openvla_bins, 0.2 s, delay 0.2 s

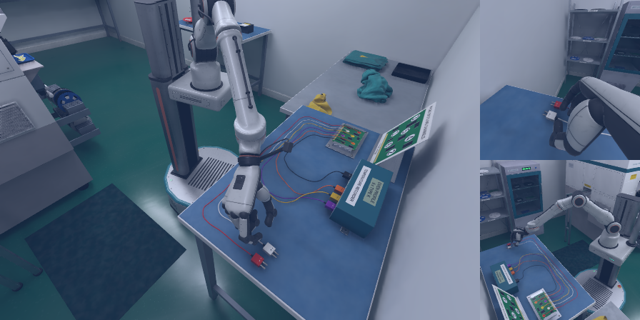R 70 203 613, 41 83 37, -60 55 -58, 14, tips 24 42 154, 25 92 156, 9 62 105, -14 57 93, -30 55 84. Base. Camera 615, 3 -71 -70

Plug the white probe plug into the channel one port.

128 131 130 128 128 128 25 128 128 128 128 128 128 128 128 128 128 128 128 128 128 128 128 128 128
